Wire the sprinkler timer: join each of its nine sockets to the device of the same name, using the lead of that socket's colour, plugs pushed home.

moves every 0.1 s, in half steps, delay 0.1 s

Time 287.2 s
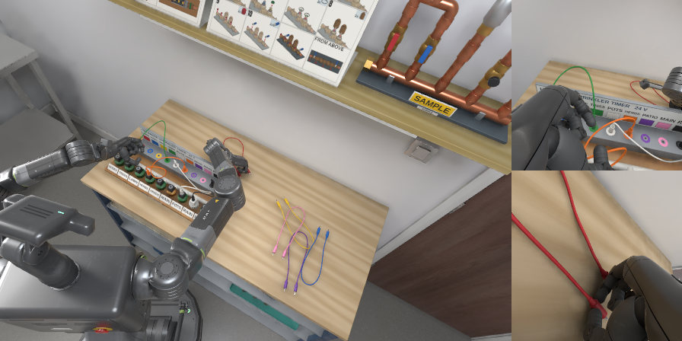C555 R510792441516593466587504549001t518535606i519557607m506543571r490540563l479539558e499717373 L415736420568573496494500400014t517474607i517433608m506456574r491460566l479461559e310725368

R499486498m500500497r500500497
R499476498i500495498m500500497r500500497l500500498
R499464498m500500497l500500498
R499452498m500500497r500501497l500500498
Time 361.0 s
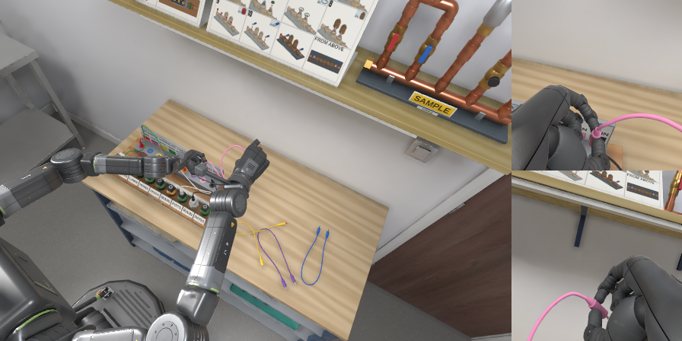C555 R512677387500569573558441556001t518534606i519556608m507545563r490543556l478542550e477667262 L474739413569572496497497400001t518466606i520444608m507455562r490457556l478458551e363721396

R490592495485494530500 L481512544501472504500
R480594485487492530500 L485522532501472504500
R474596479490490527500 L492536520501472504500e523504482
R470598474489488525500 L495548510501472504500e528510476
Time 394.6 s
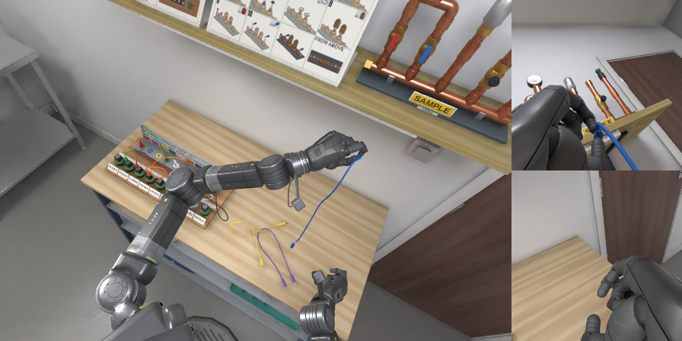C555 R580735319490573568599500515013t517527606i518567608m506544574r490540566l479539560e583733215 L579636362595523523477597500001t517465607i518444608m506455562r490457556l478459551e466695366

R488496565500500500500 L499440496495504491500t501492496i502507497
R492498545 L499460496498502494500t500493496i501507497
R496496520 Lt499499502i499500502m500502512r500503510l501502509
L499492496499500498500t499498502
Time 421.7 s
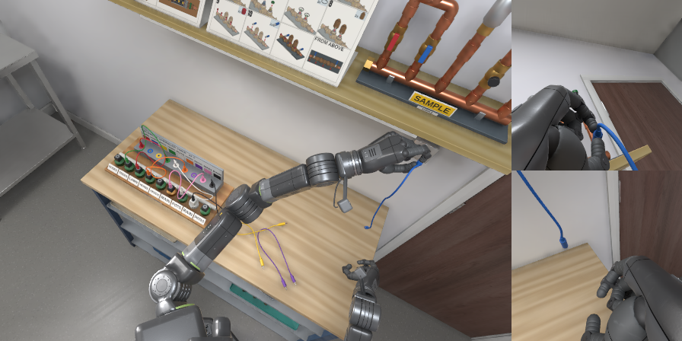C555 R604736324478573565594500533012t517528606i518566608m506543574r490540566l478539559e574749223 L606623348598518504482598500001t517465606i518443609m507455563r490457556l478458551e511702357

hold
hold
hold
hold
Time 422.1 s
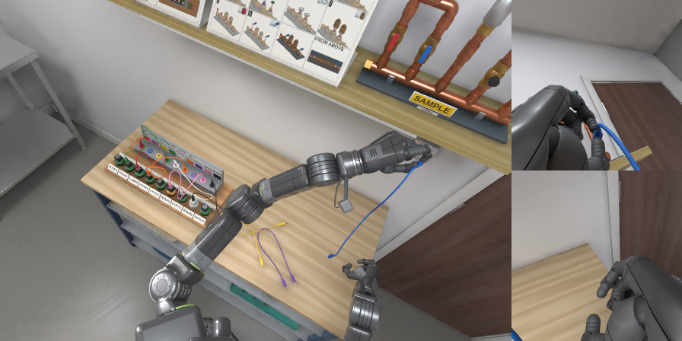C555 R604736324478573565595500533012t517528606i518566608m506543574r490540566l478539559e574749223 L606623348598518504482598500001t517465606i518443609m507455563r490457556l478458551e511702357

hold
hold
hold
hold
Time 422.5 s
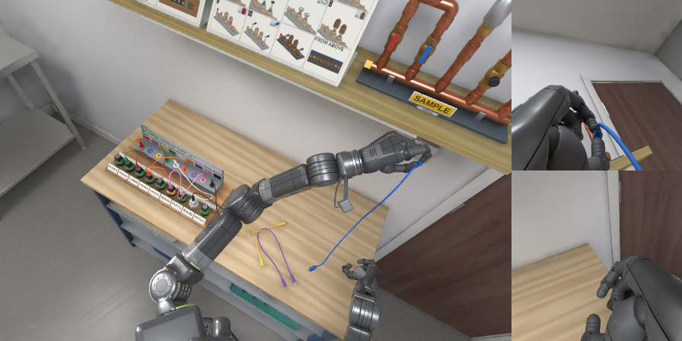C555 R604736324478573565595500533012t517528606i518566608m506543574r490540566l478539559e574749223 L606623348598518504482598500001t517465606i518443609m507455563r490457556l478458551e511702357

hold
hold
hold
hold
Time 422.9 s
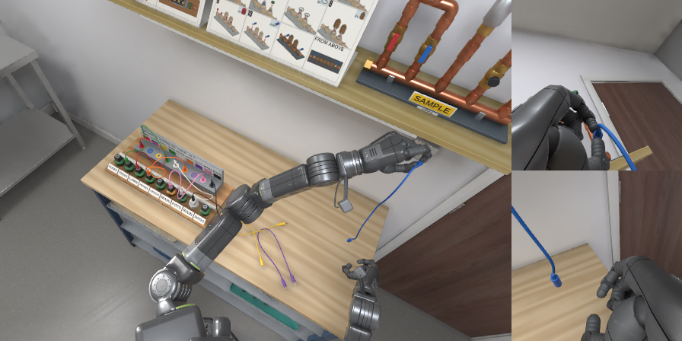C555 R604736324478573565595500533012t517528606i518566608m506543574r490540566l478539559e574749223 L606623348598518504482598500001t517465606i518443609m507455563r490457556l478458551e511702357

hold
hold
hold
hold
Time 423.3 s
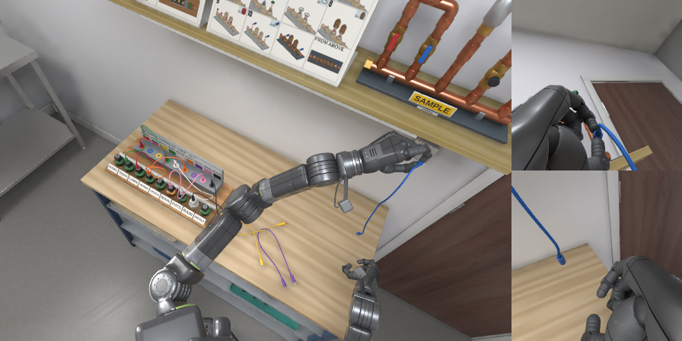C555 R604736324478573565595500533012t517528606i518566608m506543574r490540566l478539559e574749223 L606623348598518504482598500001t517465606i518443609m507455563r490457556l478458551e511702357

hold
hold
hold
hold
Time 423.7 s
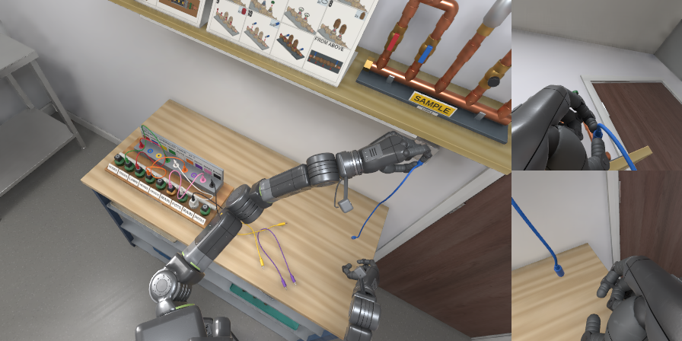C555 R604736324478573565595500533012t517528606i518566608m506543574r490540566l478539559e574749223 L606623348598518504482598500001t517465606i518443609m507455563r490457556l478458551e511702357

hold
hold
hold
hold
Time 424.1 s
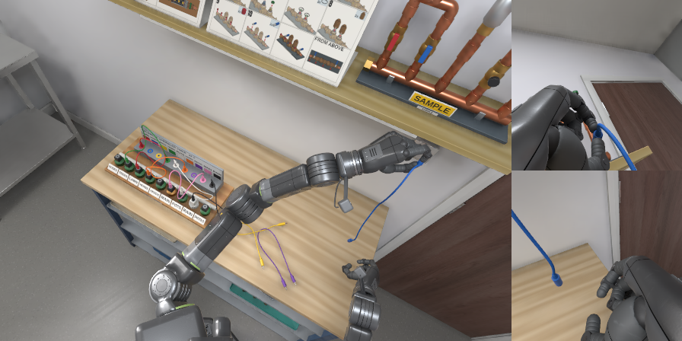C555 R604736324478573565595500533012t517528606i518566608m506543574r490540566l478539559e574749223 L606623348598518504482598500001t517465606i518443609m507455563r490457556l478458551e511702357

hold
hold
hold
hold
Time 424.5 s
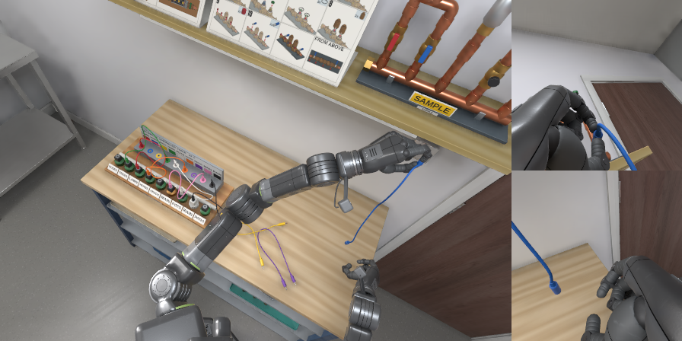C555 R604736324478573565595500533012t517528606i518566608m506543574r490540566l478539559e574749223 L606623348598518504482598500001t517465606i518443609m507455563r490457556l478458551e511702357

hold
hold
hold
hold
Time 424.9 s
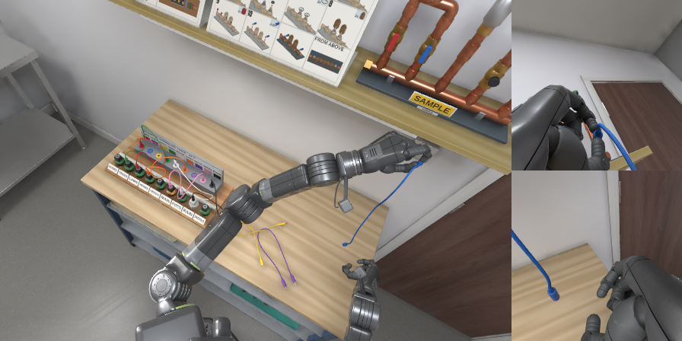C555 R604736324478573565595500533012t517528606i518566608m506543574r490540566l478539559e574749223 L606623348598518504482598500001t517465606i518443609m507455563r490457556l478458551e511702357

hold
hold
hold
hold
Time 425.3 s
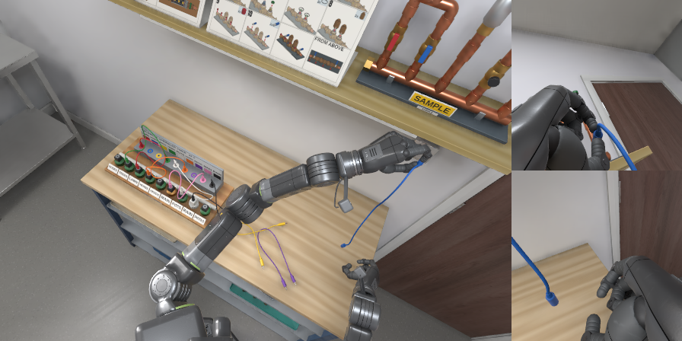C555 R604736324478573565595500533012t517528606i518566608m506543574r490540566l478539559e574749223 L606623348598518504482598500001t517465606i518443609m507455563r490457556l478458551e511702357

R492498507507500496500
R484500516515500493500
R478500524520498489500
R477498525522498489500
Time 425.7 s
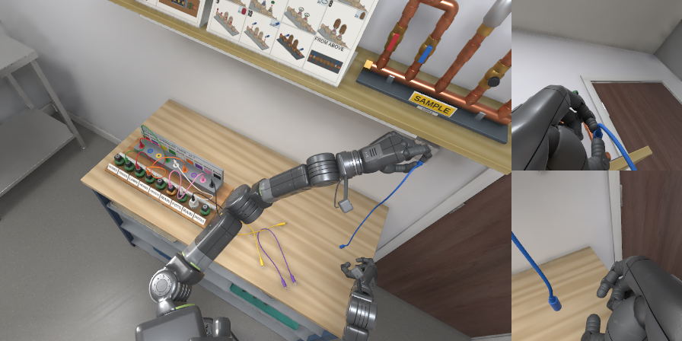C555 R603736326479570568595496532012t517528606i518566608m506543574r490540566l478539559e574751223 L606623348598518504482598500001t517465606i518443609m507455563r490457556l478458551e511702357

R477498525522500491500
R481500519518500492500
R489500510511500494500
L498498494
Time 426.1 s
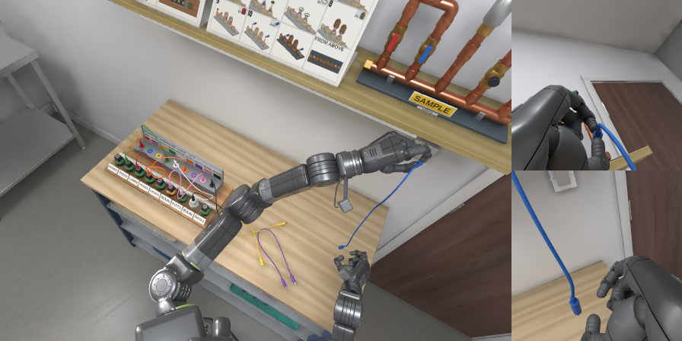C555 R599736332484561577594485532012t517528606i518566608m506543574r490540566l478539559e571758224 L606623348598518504482598500001t517465606i518443609m507455563r490457556l478458551e511702357

hold
hold
hold
hold
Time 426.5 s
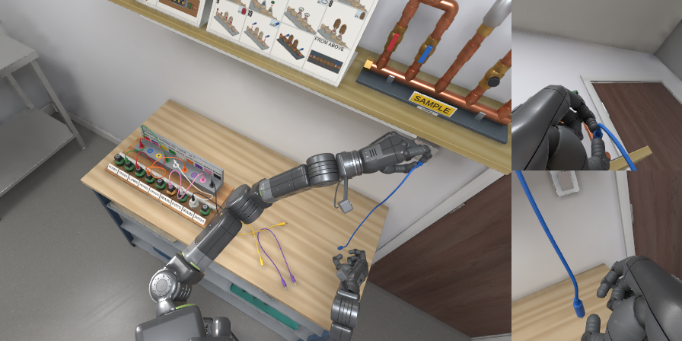C555 R598736333484560578593483531012t517528606i518566608m506543574r490540566l478539559e571759224 L606623348598518504482598500001t517465606i518443609m507455563r490457556l478458551e511702357

hold
hold
hold
R490498501497498503500
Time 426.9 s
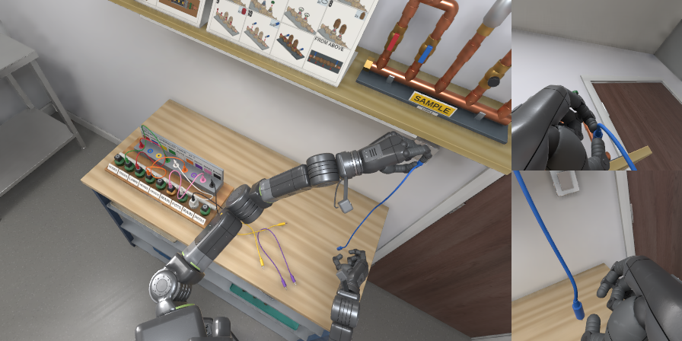C555 R598736332484560578593483531012t517528606i518566608m506543574r490540566l478539559e571759224 L606623348598518504482598500001t517465606i518443609m507455563r490457556l478458551e511702357

R481498506496498506500
R481496513496500506500
R486494515
R490492514
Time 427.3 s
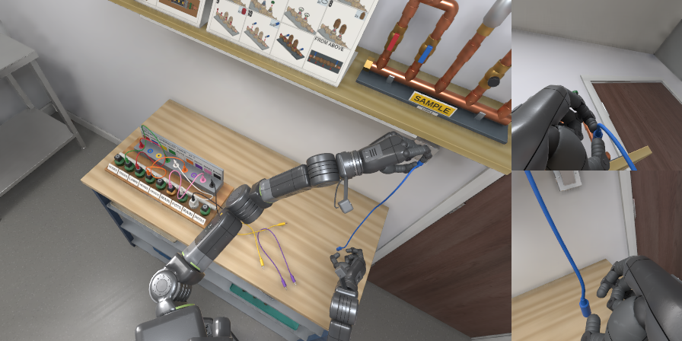C555 R596736334482561577594487532012t517528606i518566608m506543574r490540566l478539559e571758226 L606623348598518504482598500001t517465606i518443609m507455563r490457556l478458551e511702357

R493494511
R496496506
hold
hold
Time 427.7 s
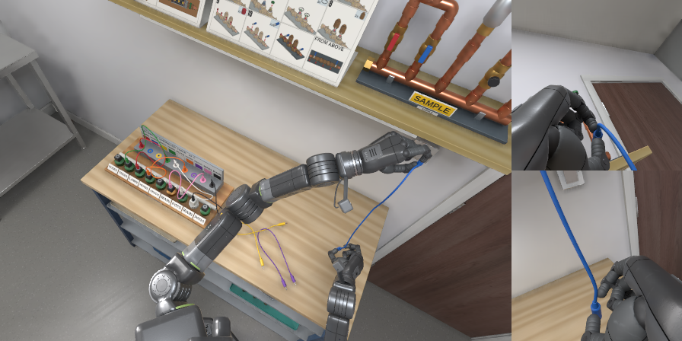C555 R594736337482562577594487532012t517528606i518566608m506543574r490540566l478539559e570757229 L606623348598518504482598500001t517465606i518443609m507455563r490457556l478458551e511702357

hold
hold
R494496496499498503500t500503500i500497500
R491496492497498505500t500505500i500495500
Ri500495500
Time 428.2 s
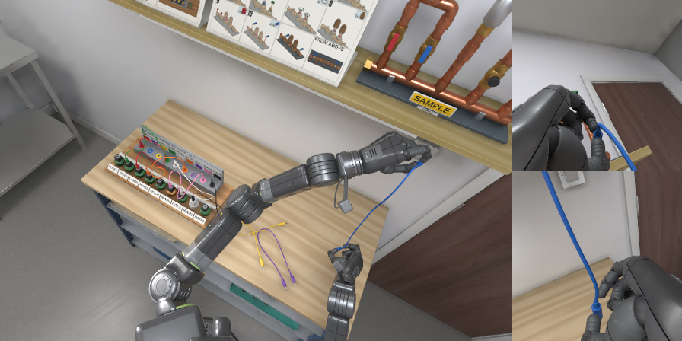C555 R594735337481562576594489533010t517529606i518565608m506543574r490540566l478539559e570757229 L606623348598518504482598500001t517465606i518443609m507455563r490457556l478458551e511702357

R496496495i500495500
Ri501495500
Rt500501500i501494500
R499498496t500502500i501494500
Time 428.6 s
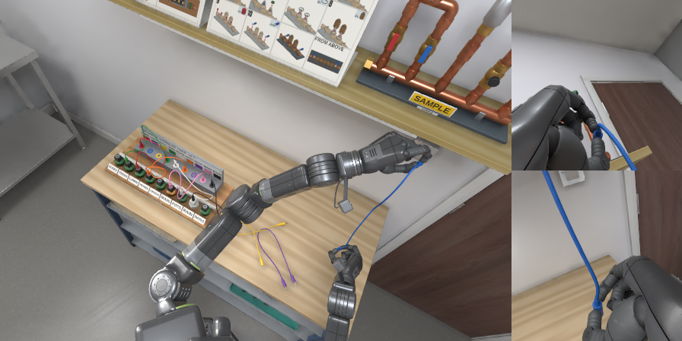C555 R593735336480562576594490533003t517533606i518559608m506543574r490540566l478539559e570756229 L606623348598518504482598500001t517465606i518443609m507455563r490457556l478458551e511702357

Rt500499500i500499499
Rt501504497i501496496m500500499r500500499l501500499
R501496496t501509495i501492494m500500497r500500497l501500497 L498504494499500503500
R504494492500502500500t502512494i502489494 L499514492497504505500
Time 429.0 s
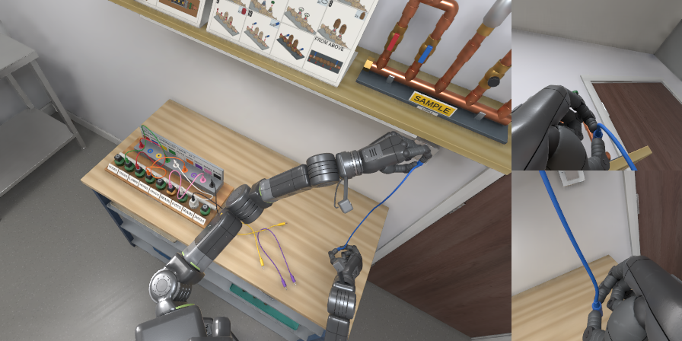C555 R593735336480562576594490533002t518533606i519556607m506544573r490540566l479539559e570757229 L606623348598518504482598500001t517465606i518443609m507455563r490457556l478458551e511702357

R513490487498506501500m500500497r500500497 L497528491494508508500
R519486481498510501500t501512494i503488493m500500497r500500497l501501498 L494544494489510512500
R525482475498512501500m500500497l501501498e511482488 L490562495485512518500
R529478472497514499500m500500497r500500497l500500498 L489574497482516521500
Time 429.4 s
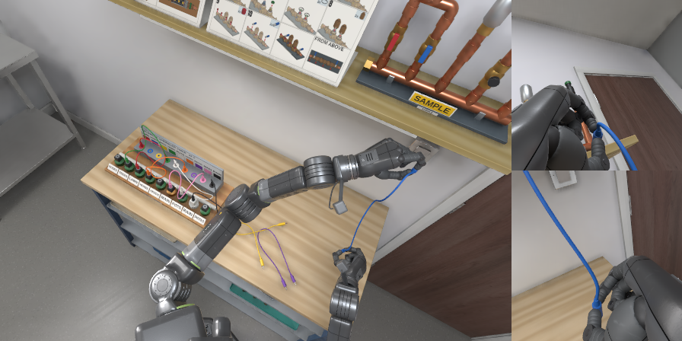C555 R597734334483563576595491529001t518534606i518556608m506544569r490540562l479540556e571755228 L605631347597524498475597496001t517465606i518443609m507455563r490457556l478458551e510706359

R532476468497516499500m500500497r500500497l500500498 L488580496480518523500t501493497
R534478468496516501500 L488584496479516526500t501492496i501508496
R534476468496516501500m500500497r500501498l500501498 L486582496479514526500t501491495i501509495
R534476468498516501500 L488582496479514526500t501489494i502510494
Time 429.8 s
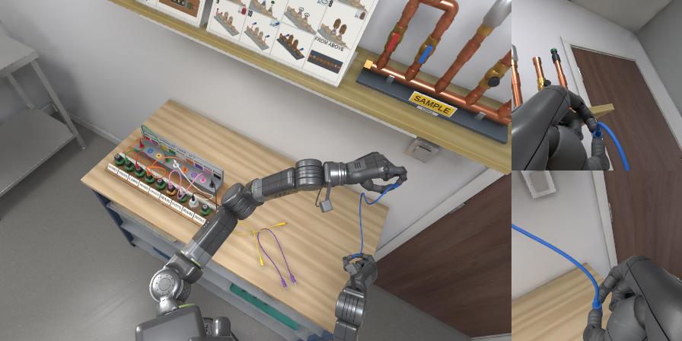C555 R604729328492565576598491518001t518534606i518557608m506544566r490540559l479540553e573751226 L603649346590539483458590486001t517465606i518443609m507455563r490457556l478458551e507714365

R534478468498516501500 L488582496479514526500t501488494i502511494e478534522
R536476467498518501500m500501498r500501499l500501499 L488584496480512528500t501489494i502510494e475534521
R534476468498518501500 L487582498482512527500t502488494i502511494e477534518
R534478468496516501500 L487584498482510527500t502489494i502510494e477530518
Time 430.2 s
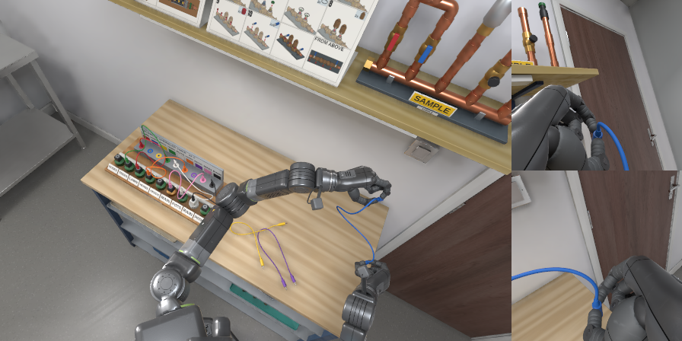C555 R612725322500566575599492506001t518534606i519557608m506544563r490541557l478541552e574747224 L600667345580551468441578478001t517465606i518443609m507455563r490457556l478458551e502722370

R534478468496516501500r499501499 L489584497482510527500t502488494i502511494e478532516
R534476470498516501500 L488584496482508529500t501492496i501508496
R534474470498516501500 L486580496482508529500t501494497i501506497
R534478468498516501500 L486584496482506529500
